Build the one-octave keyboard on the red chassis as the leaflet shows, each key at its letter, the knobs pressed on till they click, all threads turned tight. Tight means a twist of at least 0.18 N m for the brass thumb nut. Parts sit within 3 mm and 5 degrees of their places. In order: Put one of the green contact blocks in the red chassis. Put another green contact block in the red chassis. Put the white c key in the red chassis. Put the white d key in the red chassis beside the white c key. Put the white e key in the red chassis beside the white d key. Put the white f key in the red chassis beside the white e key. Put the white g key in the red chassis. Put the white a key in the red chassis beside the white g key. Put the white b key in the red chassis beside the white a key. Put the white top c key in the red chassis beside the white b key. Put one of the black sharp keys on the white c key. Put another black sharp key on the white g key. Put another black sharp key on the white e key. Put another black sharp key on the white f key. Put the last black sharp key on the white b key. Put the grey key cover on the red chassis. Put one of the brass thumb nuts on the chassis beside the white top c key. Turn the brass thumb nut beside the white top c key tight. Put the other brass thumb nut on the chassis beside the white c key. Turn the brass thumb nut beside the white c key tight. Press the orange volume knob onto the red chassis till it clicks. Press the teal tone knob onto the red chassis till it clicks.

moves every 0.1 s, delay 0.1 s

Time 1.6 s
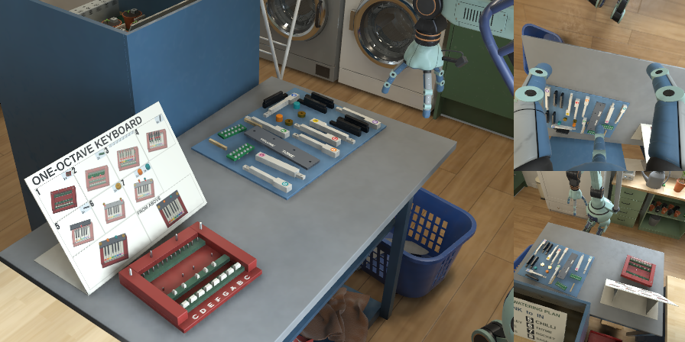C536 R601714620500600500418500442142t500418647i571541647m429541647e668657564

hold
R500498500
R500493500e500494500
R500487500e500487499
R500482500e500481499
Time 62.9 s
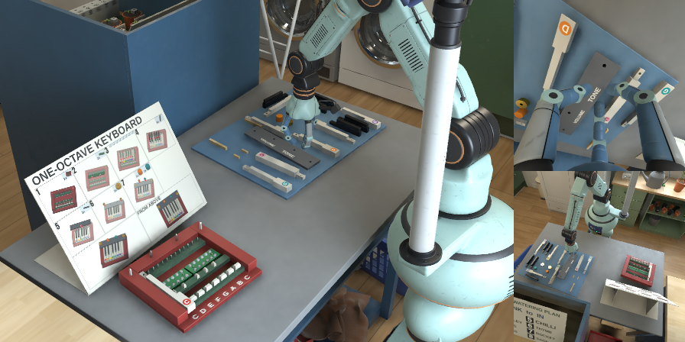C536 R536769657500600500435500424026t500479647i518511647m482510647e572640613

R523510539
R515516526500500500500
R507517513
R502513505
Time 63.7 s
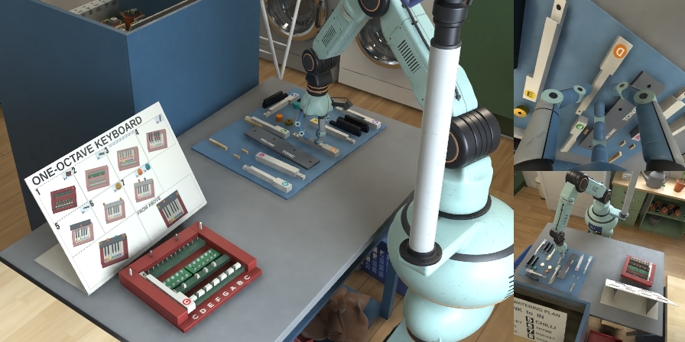C536 R544777669500600500435500424026t500479647i518511647m482510647e574647623

hold
R500502499
R500504499501500500500
R500505499
R500504500
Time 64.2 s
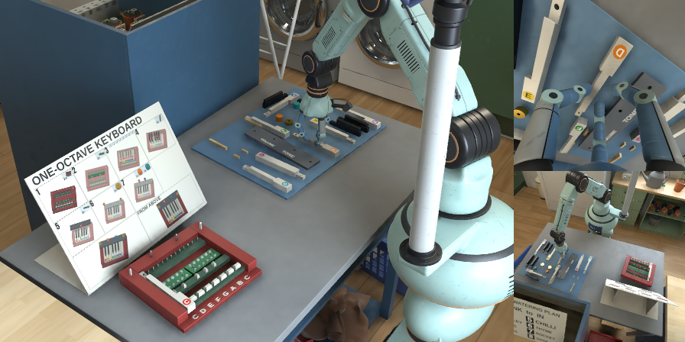C536 R544778669500600500435501424026t500479647i518511647m482510647e574647623

R500504500
R500504500
hold
R500501500
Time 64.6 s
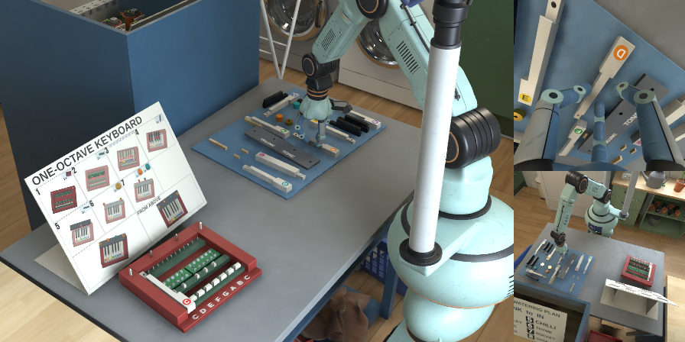C536 R544780669500600500435501424026t500479647i518511647m482510647e573648623

Rt500506500i496497500m504498500
hold
Rt500506500i496497500m504498500
Rt500506500i495498500m504497500
Rt500501500i495498500m504497500
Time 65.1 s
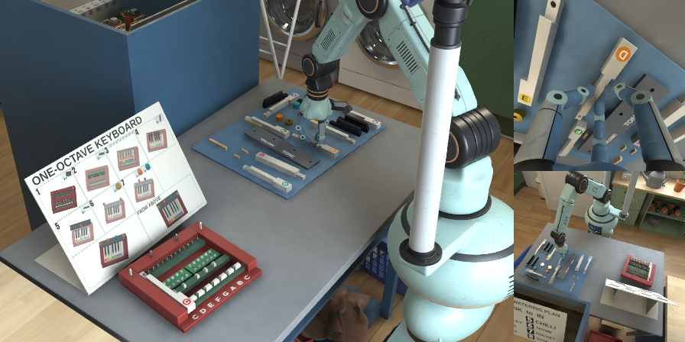C536 R544780669500600500435501424017t500484647i515508647m486508647e574648623

Rt500500499i495497500m505497500
Ri495496500m505497500
Ri495496499m506497499
Ri494496499m506496499
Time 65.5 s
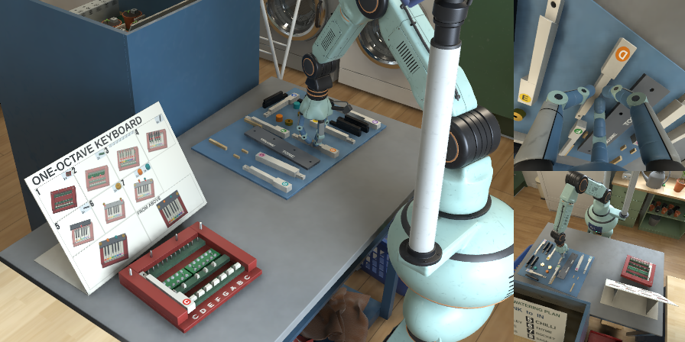C536 R544780669500600500435501424011t500484647i510506648m490506647e574648623

Ri494496499m506496499
Rt500503499i496497498m503497498
Rt500507497i493495495m507495495
Rt500508497i492495494m508495494
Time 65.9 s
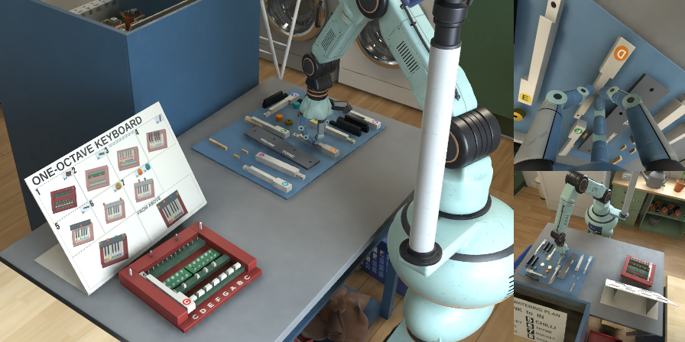C536 R544780669500600500435501424004t500485646i506504647m493504647e574648623

R500498500t500508497i491494494m509495494
R500493500t500507497i490494494m510495494
R500487500t500508497i489494494m510494494
R500482500t500509496i488493493m511494493
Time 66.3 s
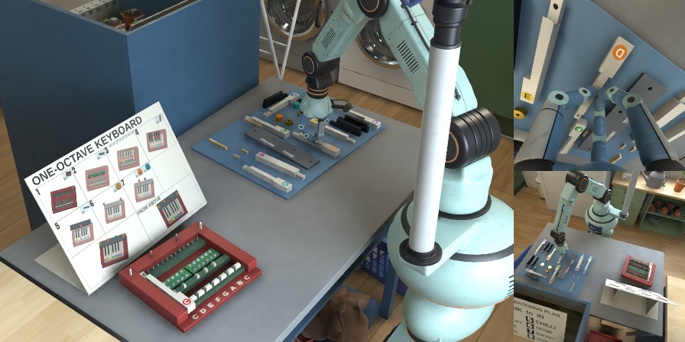C536 R544777669500600500435501424002t500486646i506503646m494503646e574646622

R500484500t500510495i487493491m512493492
R500490500t500511495i486492491m514492492
Rt500511494i485492490m515492491
Rt500512494i485491490m516491490
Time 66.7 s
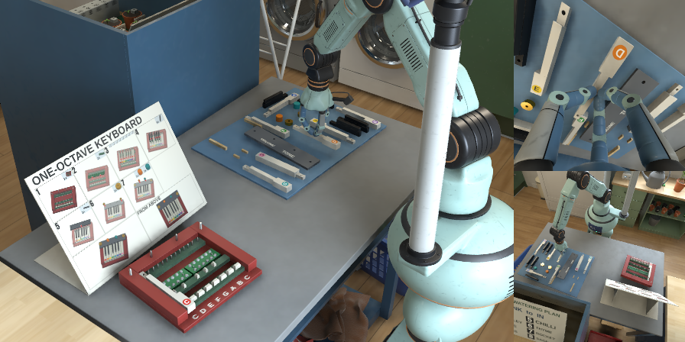C536 R544772669500600500435501424002t500486646i505503646m494503646e576643620

R500500500t500513493i484491489m516491489
hold
R500499500
R498497497
R495493492
R489486481500501499500
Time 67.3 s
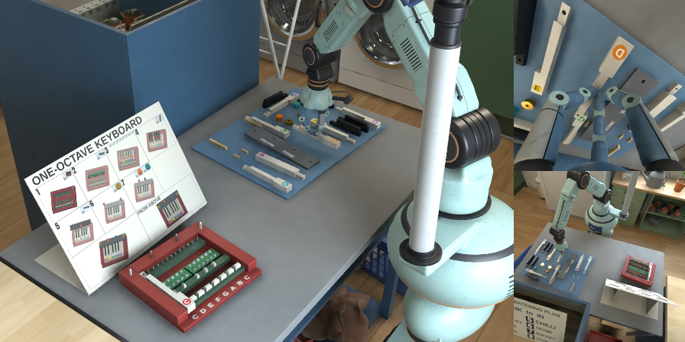C536 R543771668500600500435501424001t500487646i505503646m494503646e575642619

R483480469
R476480458
R472484452
R471490450
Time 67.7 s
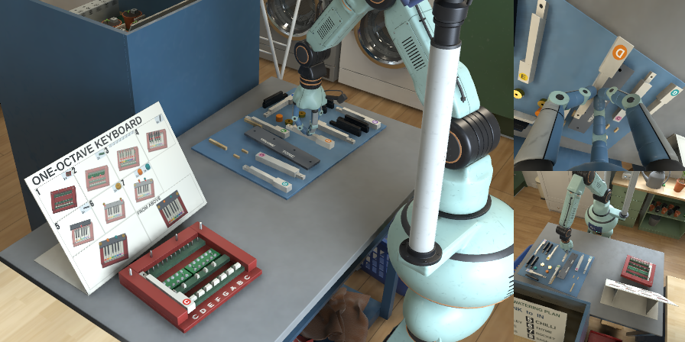C536 R535763653501600501434502425001t500487646i505503646m494503646e573635607

R471496450
R470499450
R470501449
R471500450500501500500
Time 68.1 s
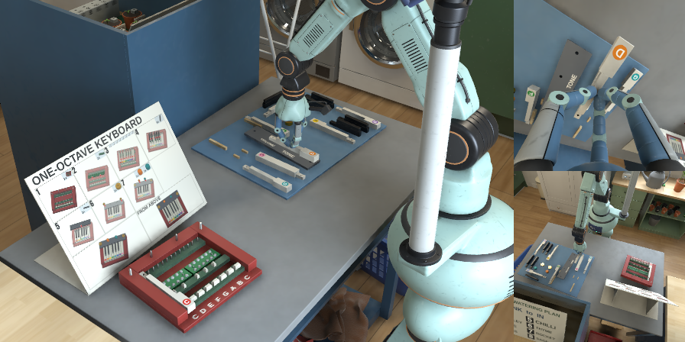C536 R522761632502600501434502425001t500487646i505503646m494503646e568633597

R471500449
R470500449
R470500450499500500500
R471500450
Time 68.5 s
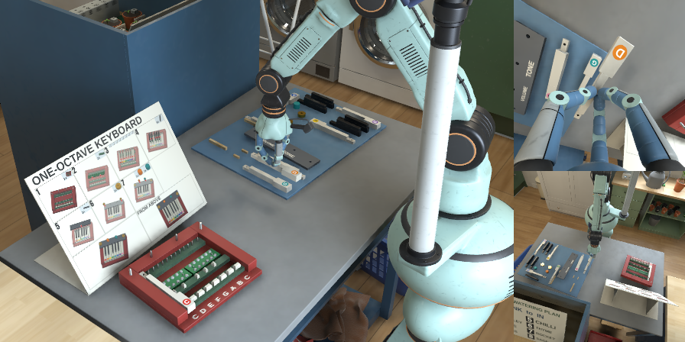C536 R509761610502600502434503425001t500487646i505503646m494503646e561633586

R471500450
R471500450500500500500
R470500449
R470501450
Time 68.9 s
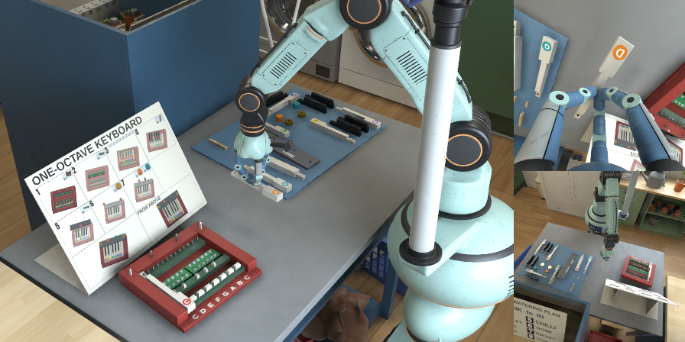C536 R497761588503600502434504425001t500487646i505503646m494503646e554636576

R471500451499501500500
R471500450
R471500450
R470500450500500500500
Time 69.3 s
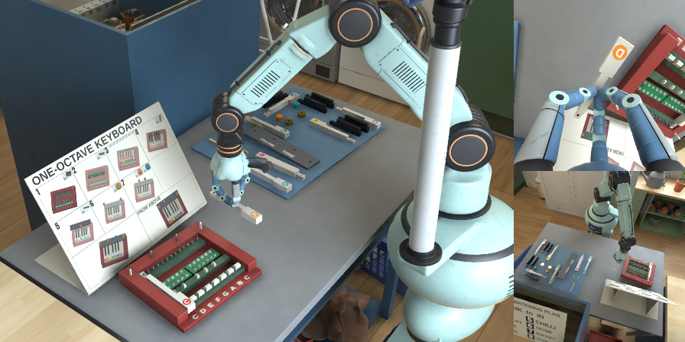C536 R484762566503600502433504426001t500487646i505503646m494503646e547642565

R470500450
R471500450
R471500451
R470500450
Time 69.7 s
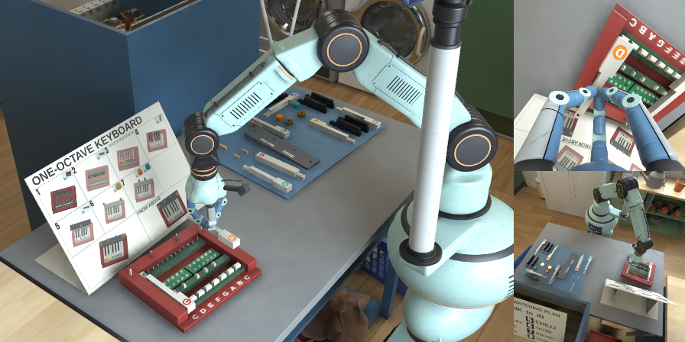C536 R471762544504600503433505426001t500487646i505503646m494503646e539651554

R471500450500501500500
R473503453
R476508459
R483515471
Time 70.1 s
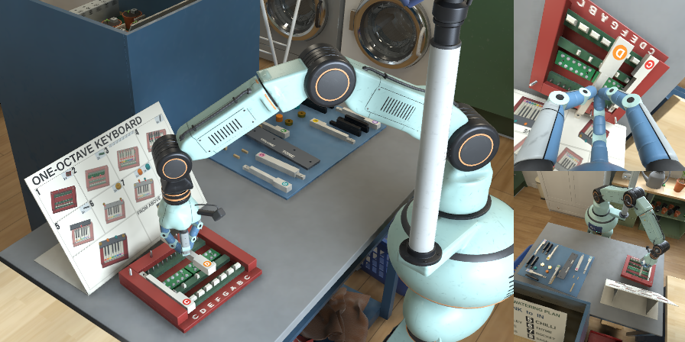C536 R459762524505600503432506427001t500487646i505503646m494503646e532667543

R490519483
R495516493
R498510498
hold
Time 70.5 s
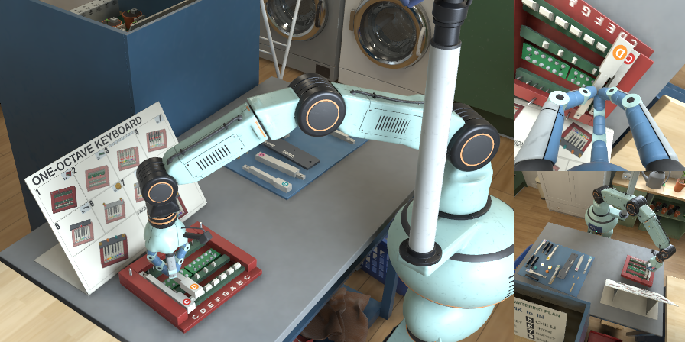C536 R455769517504600503432505427001t500487646i505503646m494503646e530674540

hold
hold
hold
R501502500500499500500
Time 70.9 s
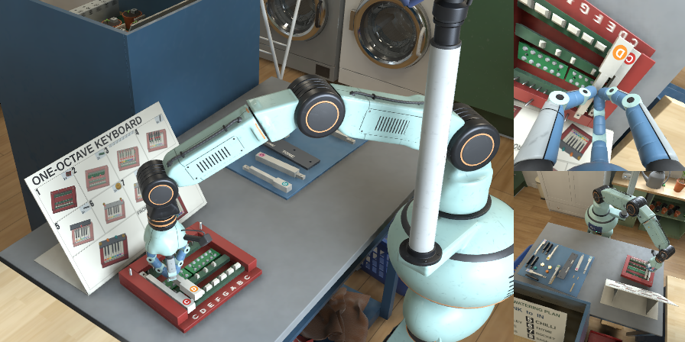C536 R455770517504600503432505427001t500487646i505503646m494503646e530674540

R501503500501498501500
R500503500
R500503500500500500500
R500505500
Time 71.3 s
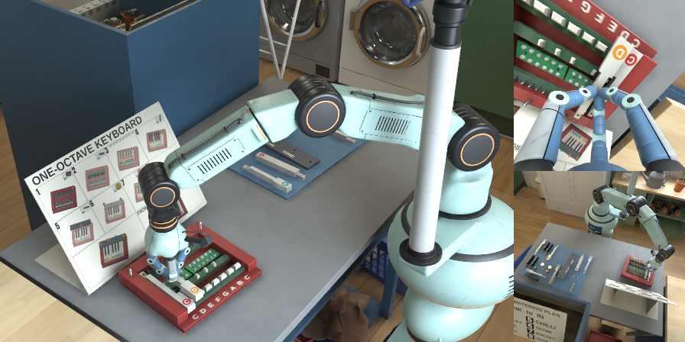C536 R455771517503600503433505426001t500487646i505503646m494503646e530674540

R500506500
R500508500
R500508500
R500506500
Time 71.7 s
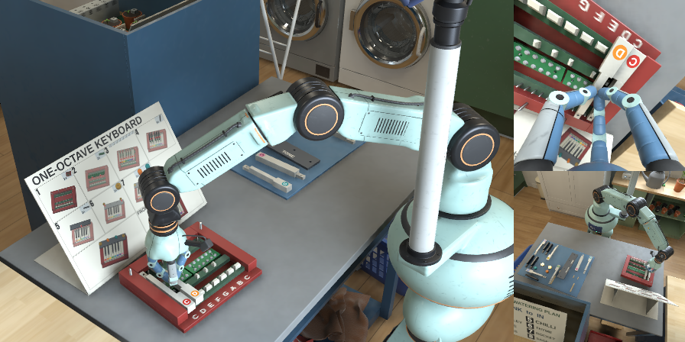C536 R455774517503600503433505426001t500487646i505503646m494503646e529676540

R500503500
hold
hold
R500500500i485491489m515491489
Rt500509496i490494493m510494493
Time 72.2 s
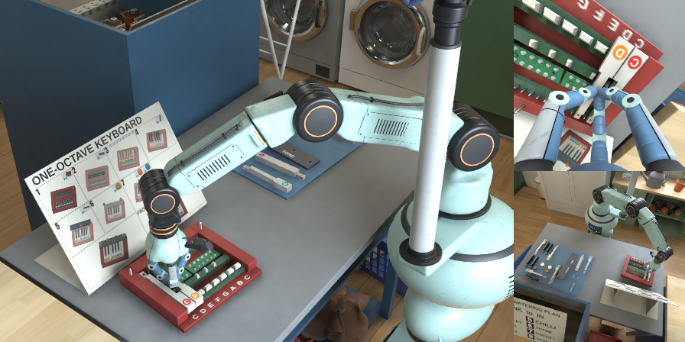C536 R455775517503600503433505426001t500487646i505503646m494503646e529677540

Rt500502499i501500498m499501498
Rt500497500i508505500m492505500
Rt500496500i509505501m491505501
hold
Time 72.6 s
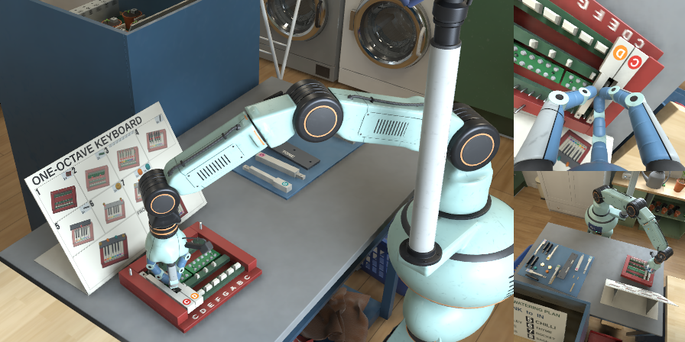C536 R455775517503600503433505426011t500485646i511506646m489506646e529677540

hold
hold
hold
R500497500
R500494500
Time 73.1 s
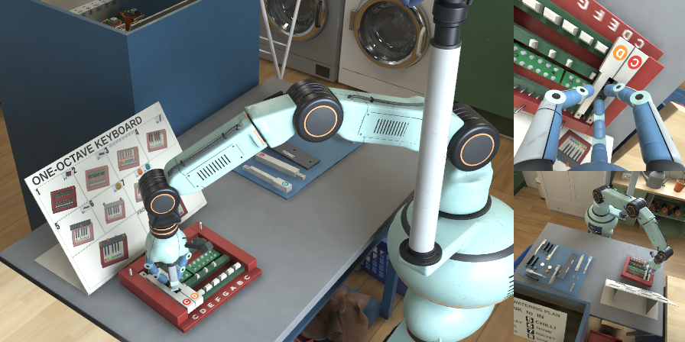C536 R455775517503600503433505426018t500483646i514508647m485508647e529676540

R501489501
R502486503t500496500i504502500m497502500
R508488513
R515494524t500497500m497502500
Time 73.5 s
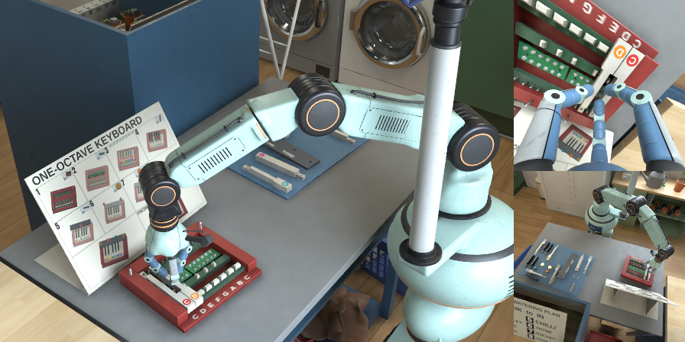C536 R457770519503600503433505426023t500480646i517509647m483509647e531671541

R522497537
R528499548
R532500553
R532500553500499500500
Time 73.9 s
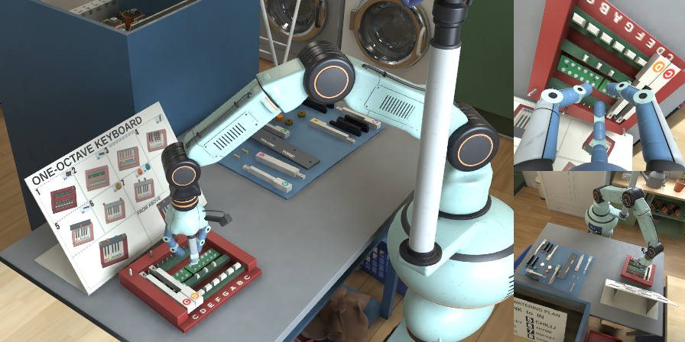C536 R468769538503600503433504426026t500479646i518510647m482510647e536656552

R532500554
R532500553
R532500553
R533500554500500500500
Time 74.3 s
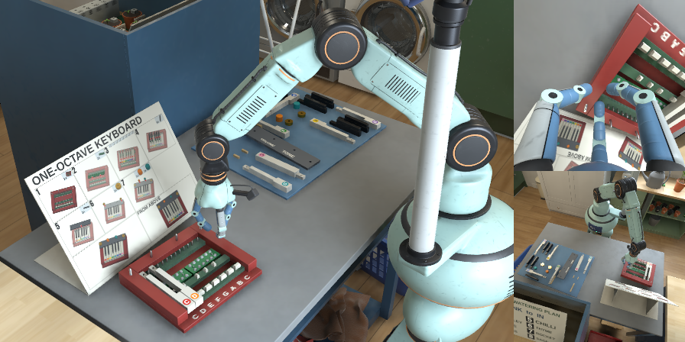C536 R482769561502600503434504425026t500479646i518510647m482510647e543645564

R533500554
R532500553
R532500553500500499500
R532500554
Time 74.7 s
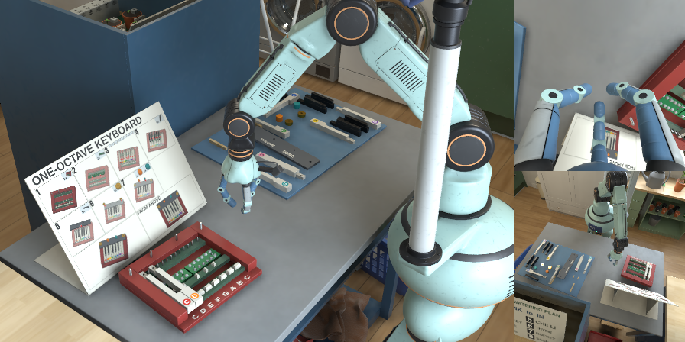C536 R496769585502600502434503425026t500479646i518510647m482510647e551639577

R532500553500500500500
R533501554
R532500554
R532500553
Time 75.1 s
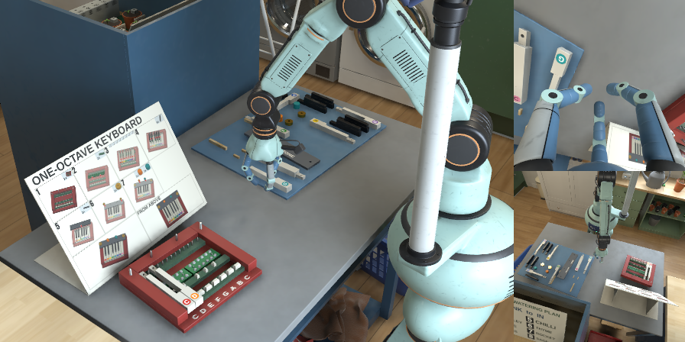C536 R510769608501600501434502425026t500479646i518510647m482510647e558636589

R531500553
R532500553
R532500554500499500500
R532500554
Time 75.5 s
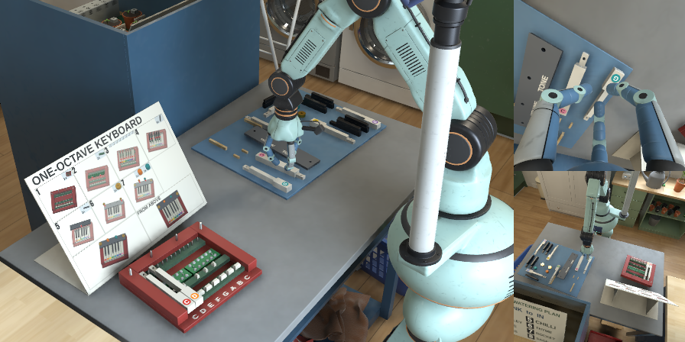C536 R524769631501600500434501425026t500479646i518510647m482510647e566636600

R532500553
R532500554
R532500553
R532500554
